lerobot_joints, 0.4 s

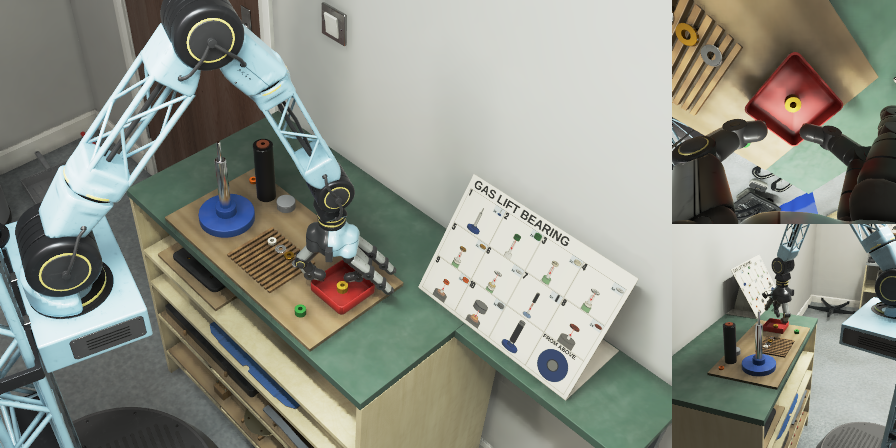R joints 3 34 -3 123 1 21 28, 601 -53 871, 3 -2 -100, 83 -56 4, 39, tips 0 -33 158, 30 123 159, 0 30 160, -30 123 159. Torso joints 528. Camera 26 -1191 2269, 33 64 -69, 89 -45 0
{"j1.pos": 2.8, "j2.pos": 34.3, "j3.pos": -2.7, "j4.pos": 123.0, "j5.pos": 1.3, "j6.pos": 20.8, "j7.pos": 28.1, "grip.pos": 26, "thumb_x.pos": 0.0, "thumb_y.pos": -32.6, "thumb_z.pos": 157.8, "index_x.pos": 30.3, "index_y.pos": 122.7, "index_z.pos": 158.6, "middle_x.pos": 0.0, "middle_y.pos": 30.0, "middle_z.pos": 160.0, "ring_x.pos": -30.3, "ring_y.pos": 122.6, "ring_z.pos": 158.6, "t1.pos": 527.8}

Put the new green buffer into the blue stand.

{"j1.pos": 0.5, "j2.pos": 32.9, "j3.pos": -6.4, "j4.pos": 125.7, "j5.pos": 7.9, "j6.pos": 20.7, "j7.pos": 38.9, "grip.pos": 26, "thumb_x.pos": 0.0, "thumb_y.pos": -32.7, "thumb_z.pos": 158.2, "index_x.pos": 30.3, "index_y.pos": 123.5, "index_z.pos": 157.4, "middle_x.pos": 0.0, "middle_y.pos": 30.3, "middle_z.pos": 159.9, "ring_x.pos": -30.3, "ring_y.pos": 124.1, "ring_z.pos": 157.3, "t1.pos": 527.8}
